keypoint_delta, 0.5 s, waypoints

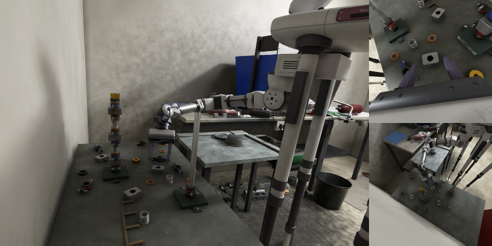R -78 354 780, 0 70 -71, -100 0 0, 65. Base. Camera 1167, 2 25 97, 100 -8 0

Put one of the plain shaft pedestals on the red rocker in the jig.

R500534469501500499501500500 B500500500
